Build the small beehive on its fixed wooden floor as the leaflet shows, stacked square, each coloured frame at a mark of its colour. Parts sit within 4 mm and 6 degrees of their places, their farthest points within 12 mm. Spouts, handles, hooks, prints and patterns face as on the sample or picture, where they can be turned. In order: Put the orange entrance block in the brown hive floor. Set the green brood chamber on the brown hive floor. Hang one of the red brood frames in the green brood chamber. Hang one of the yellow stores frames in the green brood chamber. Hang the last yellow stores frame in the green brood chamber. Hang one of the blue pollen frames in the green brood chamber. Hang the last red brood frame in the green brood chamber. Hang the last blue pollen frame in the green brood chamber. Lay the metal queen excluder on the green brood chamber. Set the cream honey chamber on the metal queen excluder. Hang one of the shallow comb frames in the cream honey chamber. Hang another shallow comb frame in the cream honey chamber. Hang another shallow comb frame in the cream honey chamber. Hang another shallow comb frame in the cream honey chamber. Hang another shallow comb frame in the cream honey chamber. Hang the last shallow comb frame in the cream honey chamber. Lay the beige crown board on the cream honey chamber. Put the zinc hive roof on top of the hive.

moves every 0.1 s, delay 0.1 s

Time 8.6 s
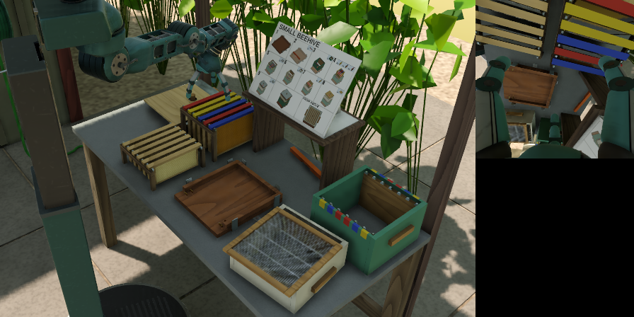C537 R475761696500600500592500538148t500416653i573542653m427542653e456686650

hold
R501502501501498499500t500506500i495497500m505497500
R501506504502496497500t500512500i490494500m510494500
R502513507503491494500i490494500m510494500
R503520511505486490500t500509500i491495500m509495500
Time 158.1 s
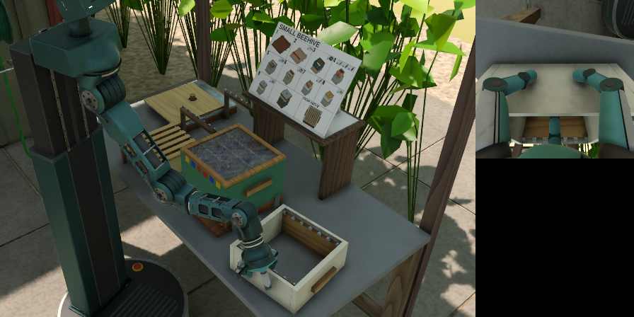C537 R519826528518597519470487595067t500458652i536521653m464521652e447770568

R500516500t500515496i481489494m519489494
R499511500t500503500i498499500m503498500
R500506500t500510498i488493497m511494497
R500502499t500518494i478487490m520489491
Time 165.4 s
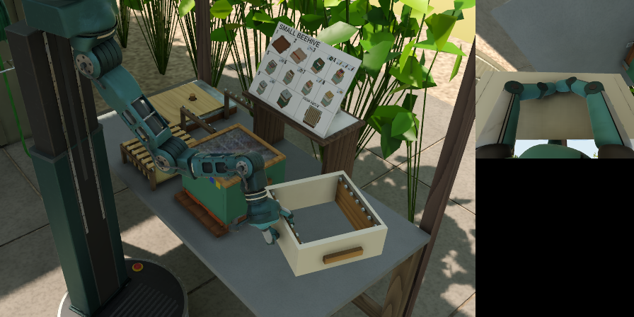C537 R528779528540590515513478597017t500493642i509505645m471517653e450739568

R497471500e498478500
R497471500e498478500
R497475500e498479500
R497481500e498484500
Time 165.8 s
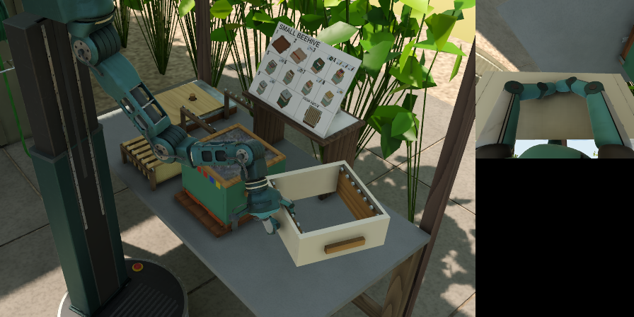C537 R528769528540590515513478597017t500493642i509505645m471517653e450729568

R497488501e499493501
Re499501500
hold
hold
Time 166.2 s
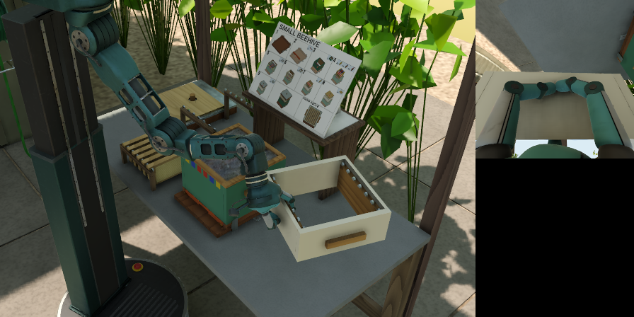C537 R528766528540590515513478597017t500493642i509505645m471517653e450723569

hold
hold
B497500502
B489500507
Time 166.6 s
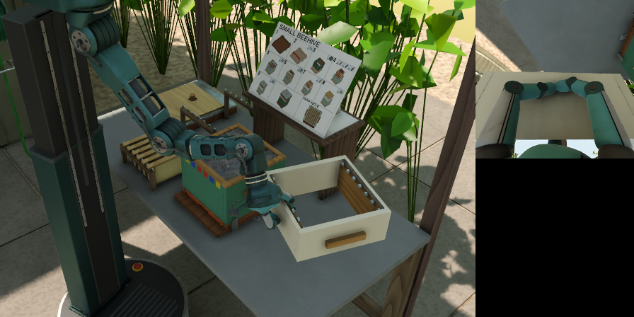C537 R528766528541590515512478597017t500493642i509505645m471517653e449724569

B477500514
B466499520
B456499526
B447499532
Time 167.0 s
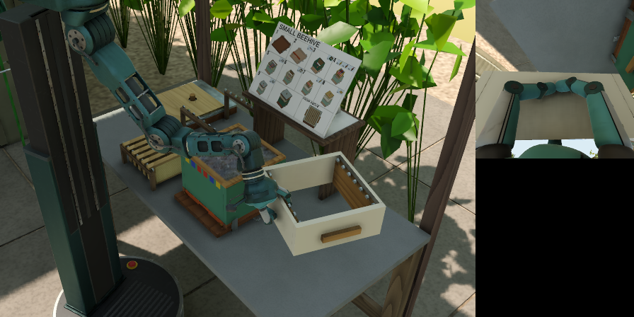C537 R524767537540590517510478597017t500493642i509505645m471517653e444724575

B439498536
B434498541
R497493501502499492500 B431497542
R497493500 B430497543
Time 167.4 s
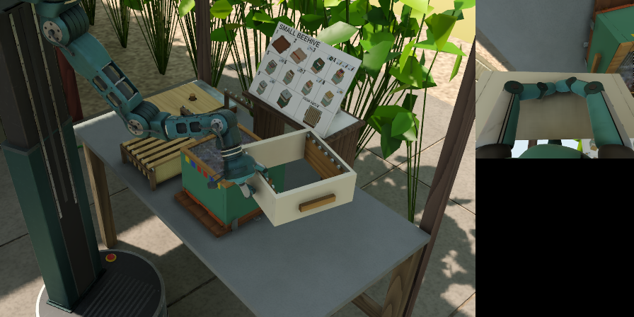C537 R509766564538590521499478597017t500493642i509505645m471517653e426724593

B430497543
B434498539
B438498537
B445498534
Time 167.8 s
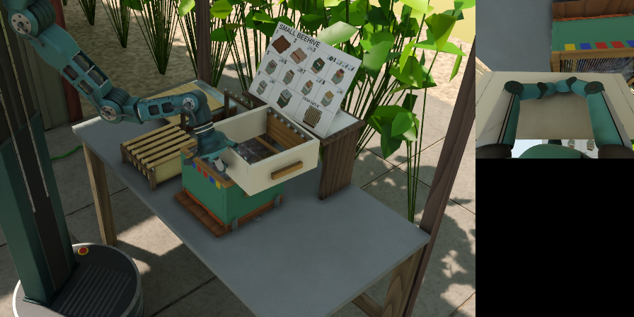C537 R487765593535590525486479597017t500493642i509505645m471517653e401724611

B453498530
B463499522
R501496498505501493500 B473499515
B485500508
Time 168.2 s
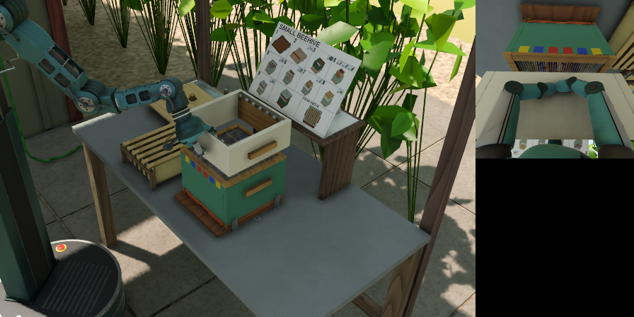C537 R470765612533590528477479595017t500493642i509505645m471517653e383724623

R501495497
hold
hold
hold
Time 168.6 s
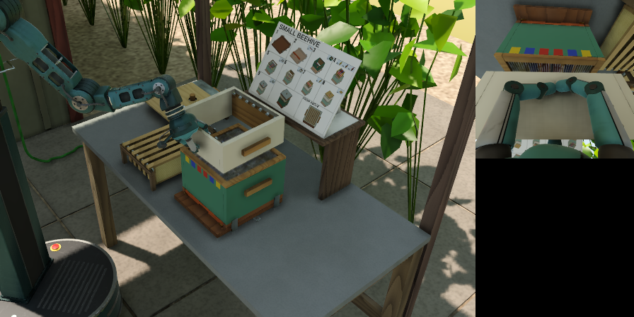C537 R467765614534590528477479595017t500493642i509505645m471517653e379724624

hold
R495492501505500494500
hold
hold
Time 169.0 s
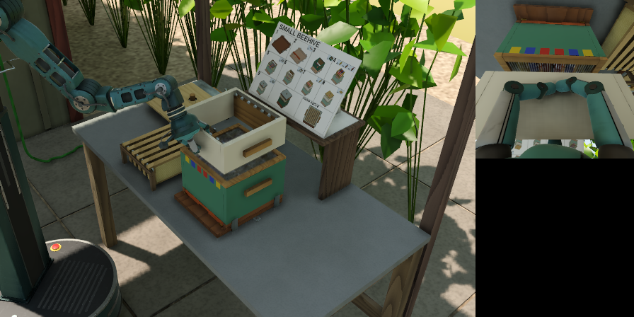C537 R467766614533590528477479595017t500493642i509505645m471517653e380724624

hold
R499497499
R499500499
R499504498504500495500
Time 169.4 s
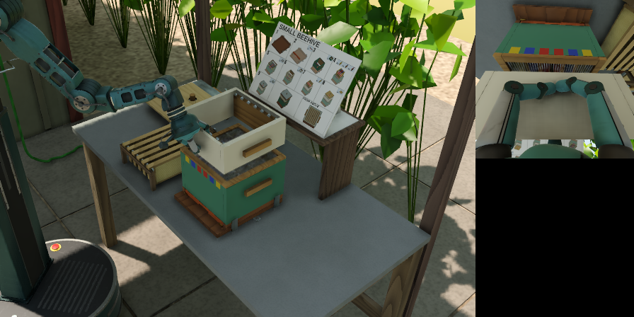C537 R467766614533590528477478595017t500493642i509505645m471517653e380724624

R501508497504501495500
R503511497
R503512498505501494500
R501509499
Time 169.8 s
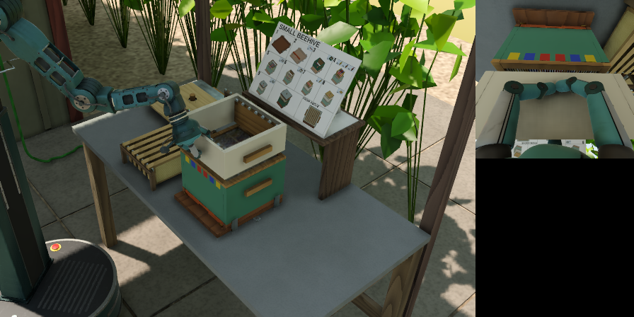C537 R468772614532591528478479595017t500493642i509505645m471517653e381723624

R499506499
R499501500
R498498499
R498497499504500495500
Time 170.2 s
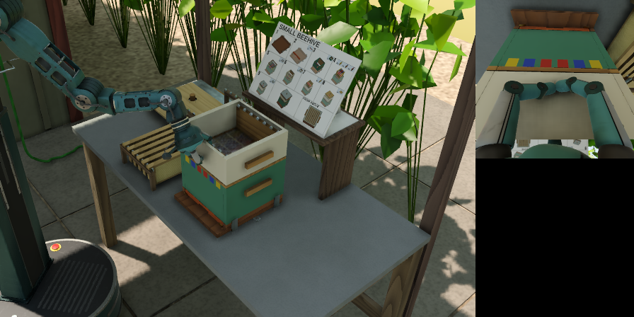C537 R469777613532591528478479595017t500493642i509505645m471517653e381723624

R498496499
hold
hold
R499499501499500501500t500503498i482490486m541476473
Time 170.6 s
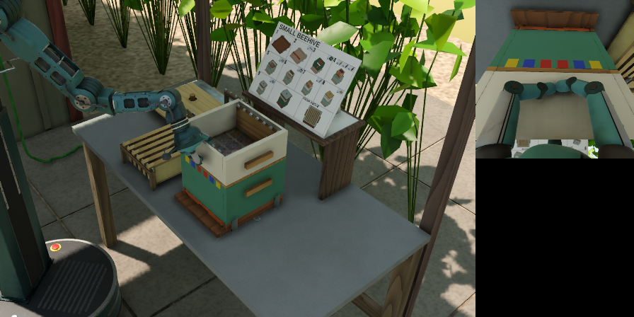C537 R469777613532590528478479595017t500493642i509505645m471517653e381723624

R500498501t500488505i499499499m524486488
R499498501501500500500t500470510i521512507m501500498
R499498500501501500500t500467510i529517507m491505499
R498499500498502503500t500474506i532518507m490506499
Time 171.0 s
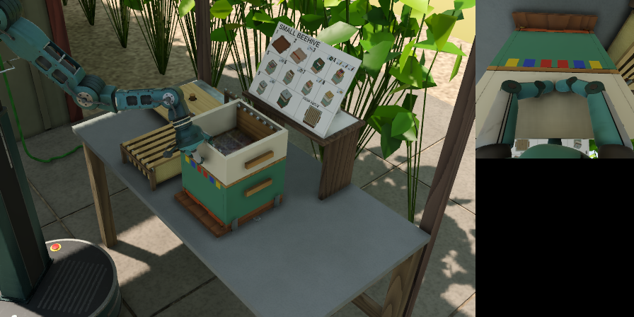C537 R470776614530592526478480596025t500483647i511506646m471517653e383721625

R498501501495502506500i518510502m489506500
R500500502494502507500t500495500i506503500m496502500
R502498503494501507500i499500500
R501499502496501505500
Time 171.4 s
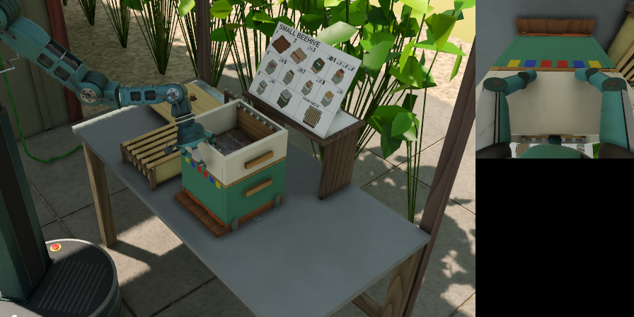C537 R470775614525595520482484597072t500457653i539523652m462522652e387717626

hold
hold
hold
hold
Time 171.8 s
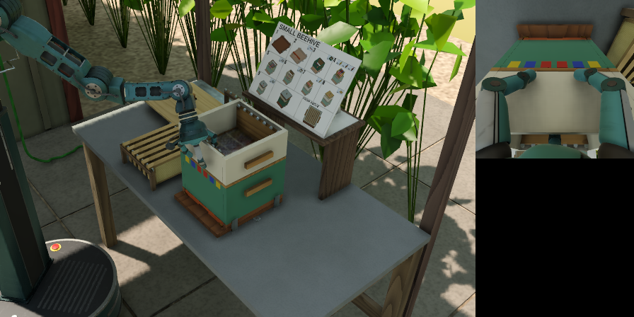C537 R470775614521597516484487598070t500457652i538522653m462522652e389715628

hold
R501502499
R501503499
hold
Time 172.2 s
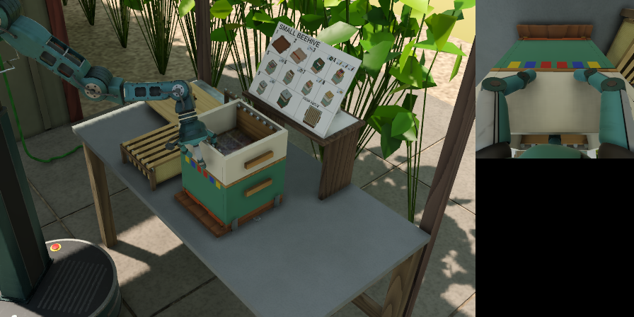C537 R470776614521596516484487598070t500457652i538522653m462522652e389715627

hold
hold
R500496501499500501500
R501491501498500502500
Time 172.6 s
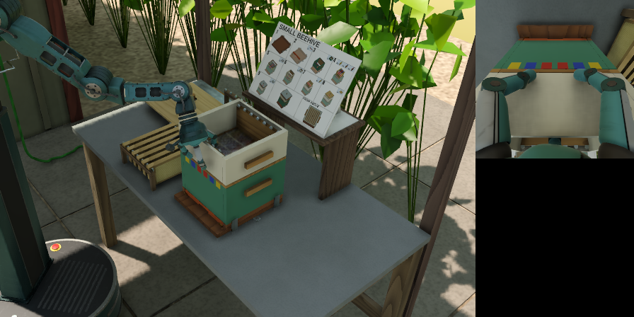C537 R470776614521596516484487598070t500457652i538522653m462522652e390714627

R502481502498500503500
R502472502498500503500
R500461501497500503500
R495457500497500503500t500503500i497499500m502499500
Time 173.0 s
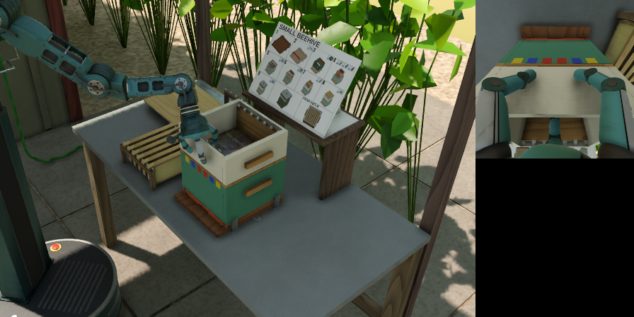C537 R470769614517598514484489598070t500457652i538522653m462522652e392712628

R486461498498502503500t500508500i493496500m507496500
R474473496498503503500t500512500i489494500m510494500
R462490495498505502500t500512500i489494500m510494500
R453505495497506502500t500505500i491495500m510494500
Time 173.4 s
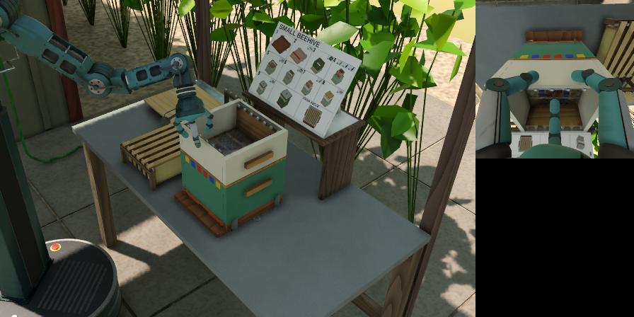C537 R465754614514599510487492599058t500464652i532519653m467519652e391713629

R450519496496507503500t500505500i495497500m504498500
R450527499496507504500i497498500m504498500
R453534502495507504500t500503499i497498499m502499499
R455537504494506504500t500501500i499499500m502499500
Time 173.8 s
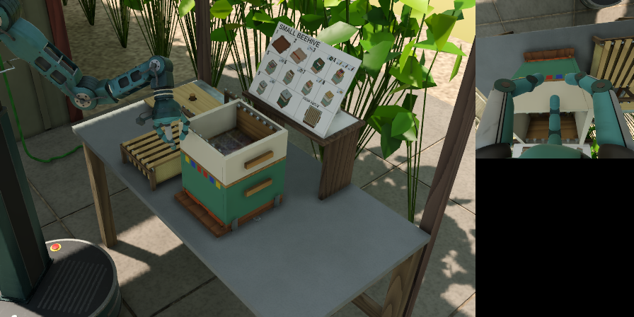C537 R445759612512599504496497600040t500472652i524514653m475514652e377727631

R457539505494506504500t500502499i497498499m502499499
R458540506494506504500t500502500
R459541506494507504500t500500501i501500500m500500501
R460541506494507504500t500499501
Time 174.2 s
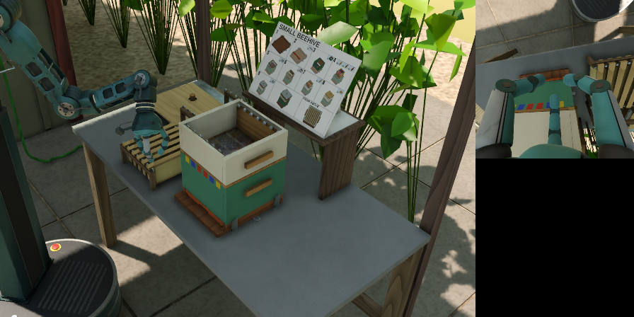C537 R427775614506600494505505600035t500474652i522512652m477513652e361736634

R460541506494506504500
R460541506494506503500
R464537506495505503500
R469531505495505503500
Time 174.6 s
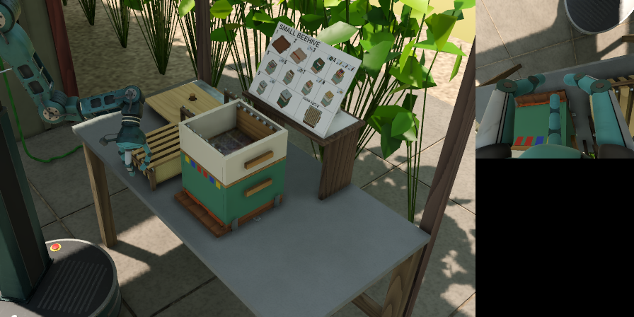C537 R410792616501599485514514598037t500473653i523513652m477514653e347741635

R478522503496504502500
R486514501
R494506501
R498502501500500501500
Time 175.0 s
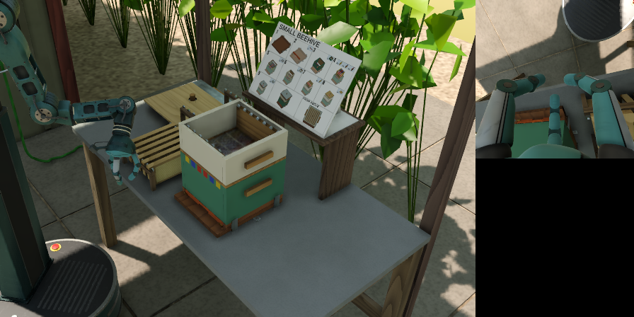C537 R400802618497598480519520596037t500473653i523513652m477513653e340743635

hold
hold
hold
hold
hold
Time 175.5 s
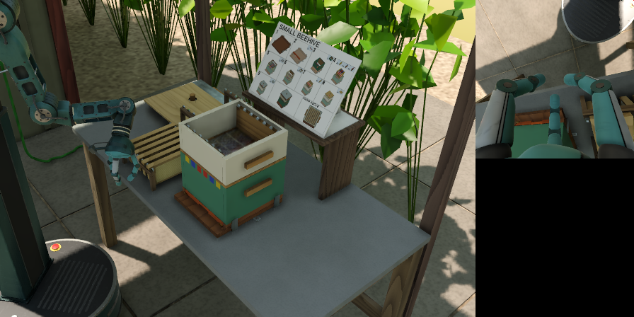C537 R400802618496598480519521596037t500473653i523513652m477513653e340743636

R501499500
hold
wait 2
B501500502
B503500510
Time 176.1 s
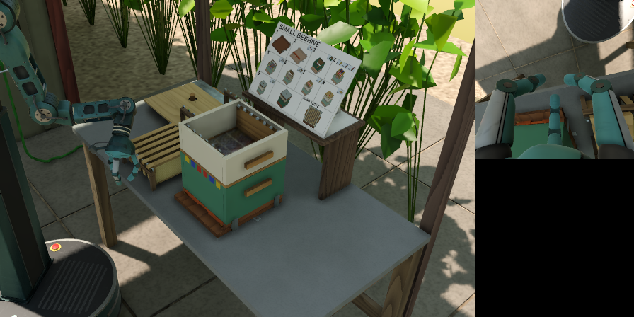C537 R400802618496598480519521596037t500473653i523513652m477513653e341743636

B506500521
B509500533
R501501501 B512500543
B514501553
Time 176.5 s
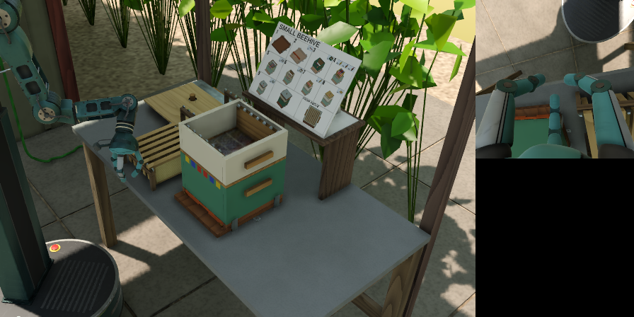C537 R403802624498598480512520597037t500473653i523513652m477513653e343743637

B516501562
B519501569
R500500501 B521501574
B522502579
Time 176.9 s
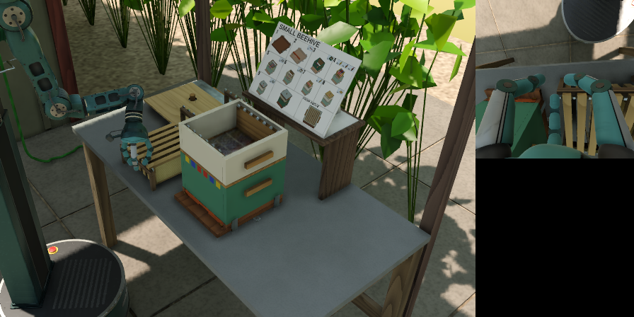C537 R411802641502598480494521598037t500473653i523513652m477513653e349743643

R501500501 B522502583
B523502583
B523502582
B522502581
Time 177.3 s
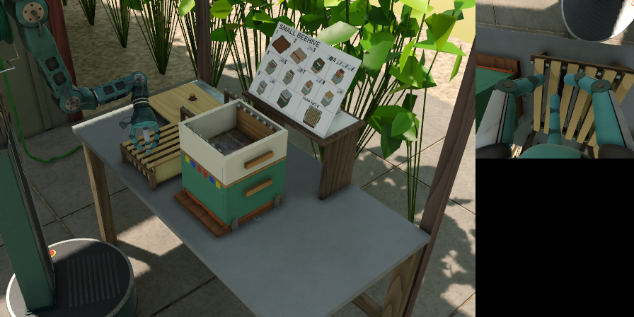C537 R417802666506598480471521594037t500473653i523513652m477513653e355743652

B521502578
B520502573
B519501566
B516501558
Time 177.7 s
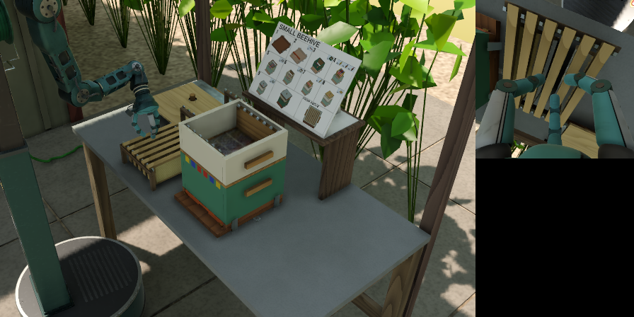C537 R416802689510598482451521585037t500473653i523513652m477513653e359743663

B514501550
B511501542
B508501531
R500500499 B505501519
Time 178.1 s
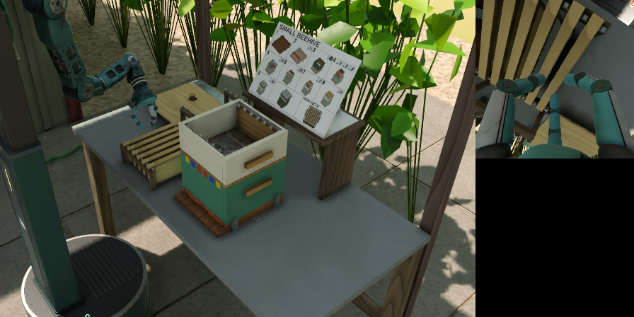C537 R413802704513598484440521577037t500473653i523513652m477513653e361743670

B502501508
R500500498
hold
hold
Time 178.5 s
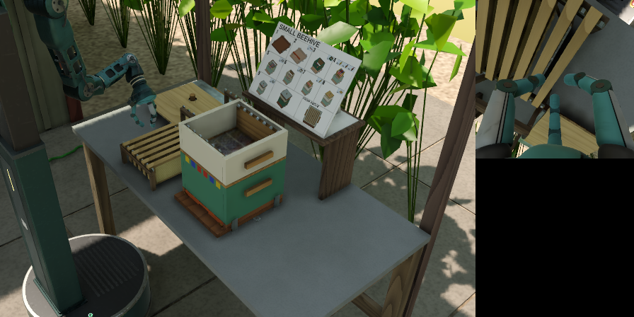C537 R413802705513598484439521576037t500473653i523513652m477513653e361743671

hold
hold
R499503500 B500500500
R499507499
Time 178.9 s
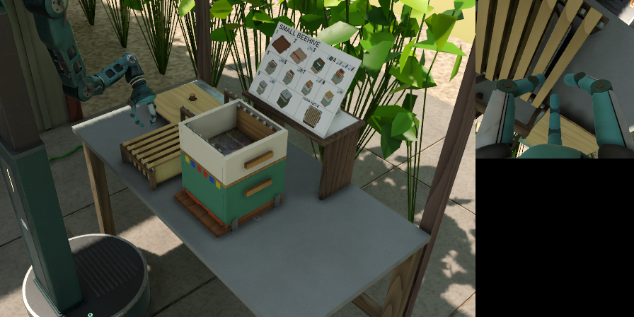C537 R413802705513598484439521576037t500473653i523513652m477513653e361743671

R498512498499500500500
R498516498
R498518499
R498519499500501500500
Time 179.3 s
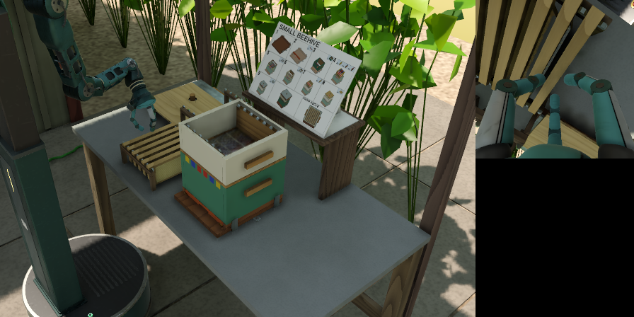C537 R412808704513598483439521576037t500473653i523513652m477513653e361743671

R499515500
R500511500
R500507500
R500504500
